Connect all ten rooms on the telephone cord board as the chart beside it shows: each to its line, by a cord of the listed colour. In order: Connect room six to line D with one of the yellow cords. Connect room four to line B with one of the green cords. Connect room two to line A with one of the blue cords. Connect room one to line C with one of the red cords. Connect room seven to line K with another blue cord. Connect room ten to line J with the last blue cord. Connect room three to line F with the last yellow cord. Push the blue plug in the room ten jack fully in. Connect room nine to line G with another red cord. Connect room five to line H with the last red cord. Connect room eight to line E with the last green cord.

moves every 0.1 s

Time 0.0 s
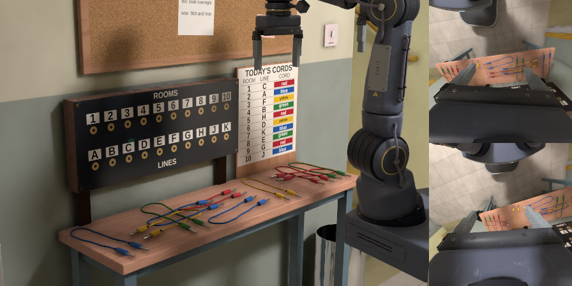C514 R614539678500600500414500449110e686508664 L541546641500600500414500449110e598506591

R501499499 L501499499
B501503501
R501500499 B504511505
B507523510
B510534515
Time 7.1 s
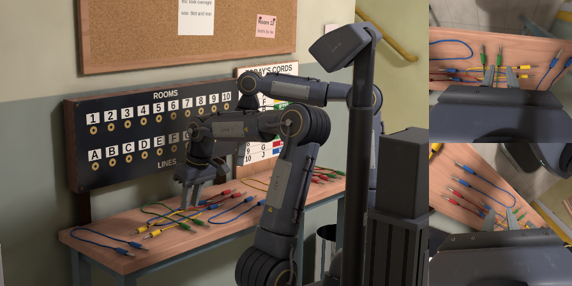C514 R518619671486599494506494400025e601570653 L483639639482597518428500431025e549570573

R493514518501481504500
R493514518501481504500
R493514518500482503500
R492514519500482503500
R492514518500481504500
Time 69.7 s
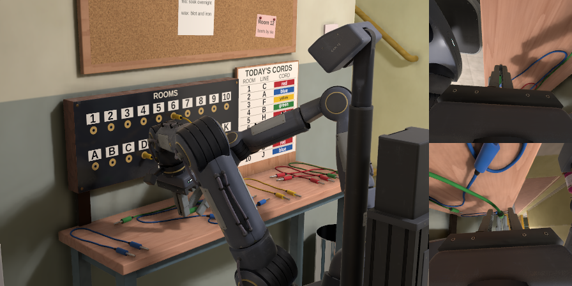C514 R486644642447565446572500430033e586573657 L480644637518597519428500570005e494574552

hold
hold
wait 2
L501499500500500500520
hold
hold
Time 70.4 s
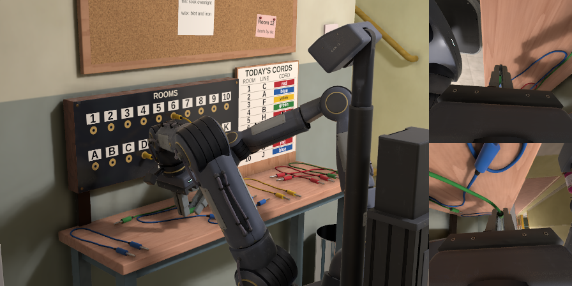C514 R486644642447565446572500430012e586573657 L480644637518597519428500570005e494574553

hold
hold
hold
L500499499
L497493496
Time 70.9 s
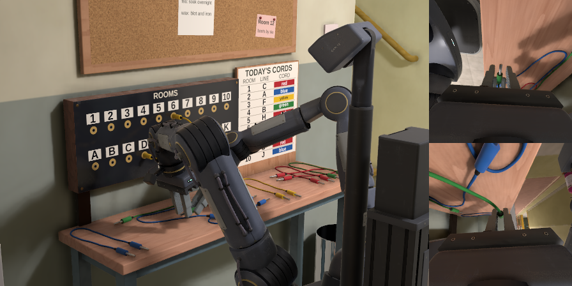C514 R486644642447565446572500430012e586573657 L480644637518597519428500570025e494574553

L492487494501498500475
L487488497503492500500
L483494502505487500500
L482499505506484500500
L483502506506483500500
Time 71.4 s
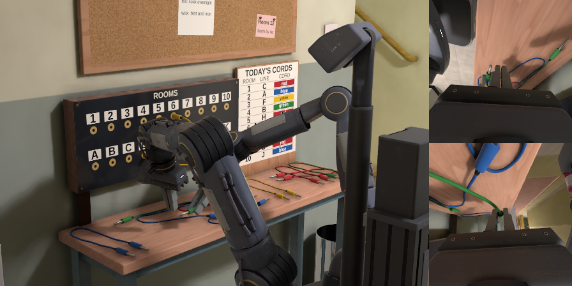C514 R486644642447565446572500430012e586573657 L471640637513595529415496553000e496573550

L482503507506482499500
L482502508507482499500
L482502508507483500500
L482502506507483500500
L482502506507482500500
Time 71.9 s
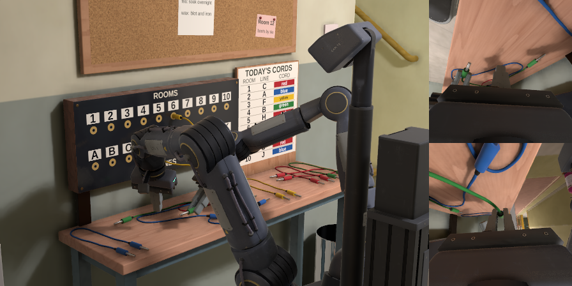C514 R486644642447565446572500430012e586573657 L461642641503590544403492521000e497573548

L481502507507482500500
L481502507506482500500
L482502506506483500500
L482501506507483500500
L481502506507482500500
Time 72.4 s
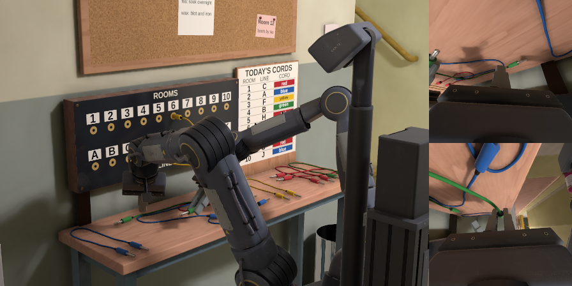C514 R486644642447565446572500430012e586573657 L450643645487584553401493487000e497573549

L482502506506482499500
L481502506506483499500
L481501506507483500500
L481502506507483500500
L481504507505485500500
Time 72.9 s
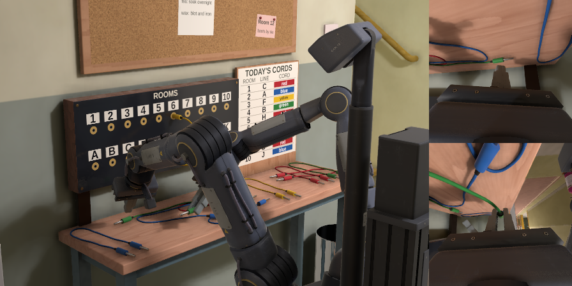C514 R486644642447565446572500430012e586573657 L439645649470578556411498455000e495574552

L481506509504488500500
L481509514503492500500
L482512516502496500500
L486514513
L493514507
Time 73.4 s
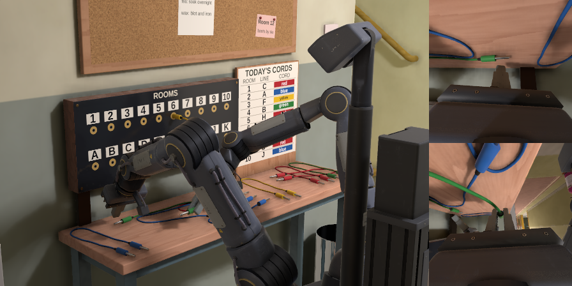C514 R486644642447565446572500430012e586573657 L430652656465576555416500446000e489576561

L497512503
L501509500
L509504494
L516500488
L519498485
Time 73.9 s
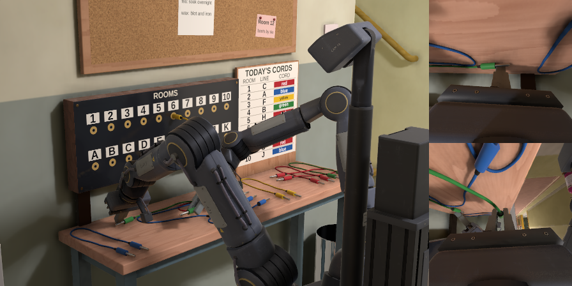C514 R486644642447565446572500430012e586573657 L434655653465575555416500446000e489576561

L520500484
L519502485499500500500
L519502486
L513498491
L505492498498501499525
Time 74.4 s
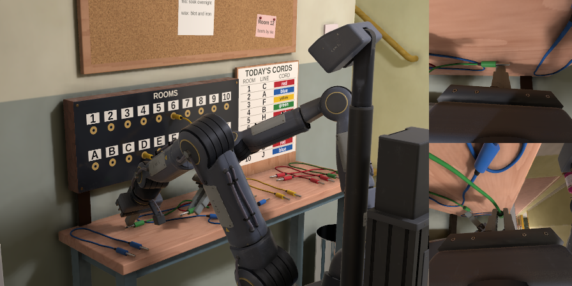C514 R486645642447565446572500430012e585573657 L441653647464575555416500446000e496573554

L501486502496505499500
L501485501494509499500
L503488499492513498500
L504491499491515498500
L505492500491515498500
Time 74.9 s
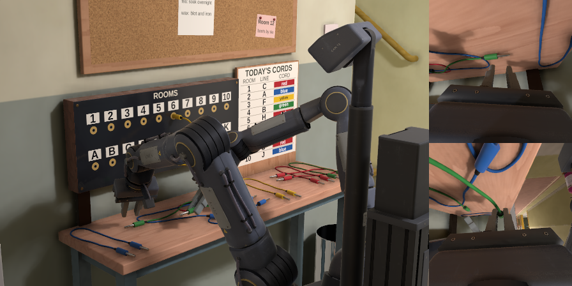C514 R486644642447565446572500430012e586573657 L442647647478583550406496465025e494574553

L505493499491515498500
L505493498491516498500
L505493498491516498500
L504493498490516498500
L504493499490516498500
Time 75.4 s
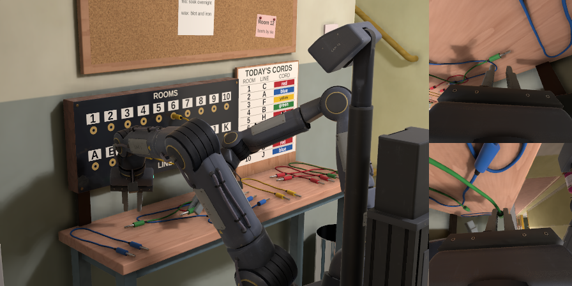C514 R486644642447565446572500430012e586573657 L444643646495592539400496496025e489576557

L504493498490516498500
L504493497491515499500
L503494498493512499500
L503496499495509499500
L502498499497505499500
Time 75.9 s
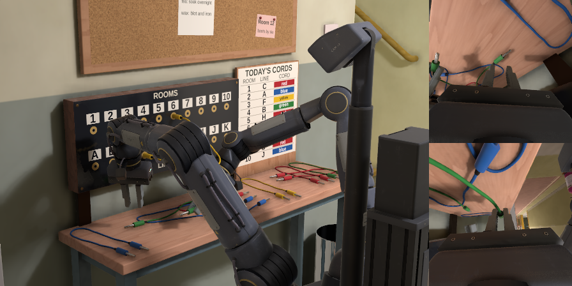C514 R486644642447565446572500430012e586573657 L446641646505597526402500519025e484579564

hold
L501499500
hold
L500499500500500501500
L500501499500503501500
L500504499501508501500
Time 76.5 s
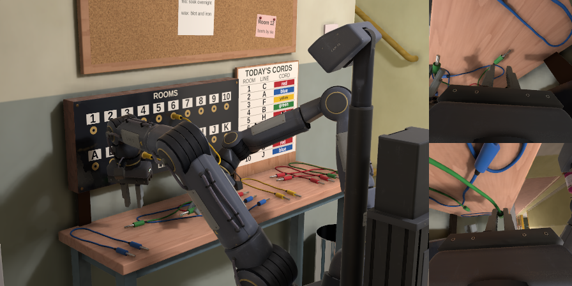C514 R486644642447565446572500430012e586573657 L446641645505597525403499523025e484579564

L498507499501513501500
L498509499501516501500e489507500
L498510499501518502500
L497509498501518502500
L497509499501518502500
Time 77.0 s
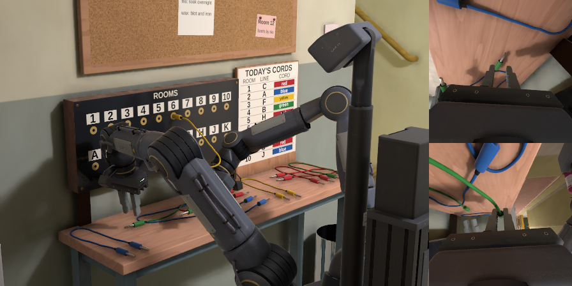C514 R486644642447565446572500430012e586573657 L444646645511596524415496553025e479582564

L497510499501518502500
L497510499501517502500
L498510499501515501500
L499511498501512501500
L500512498501509501500
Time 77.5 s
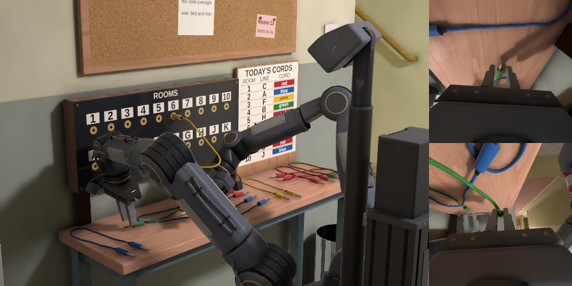C514 R486644642447565446572500430012e586573657 L442653644515596523433493574025e475586565

L501511500
L500508500
L500504499
hold
L501499500
L501499500500500500475
hold
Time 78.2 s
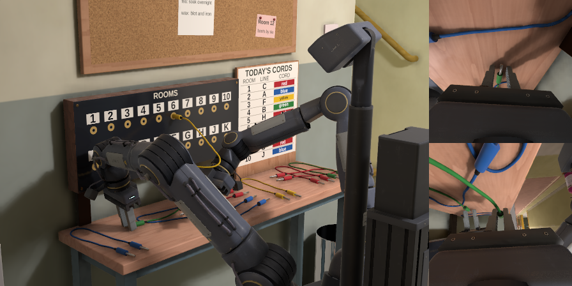C514 R486644642447565446572500430012e586573657 L442656644515596523435493575025e474587565

hold
hold
hold
hold
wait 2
R502489499 L502487499
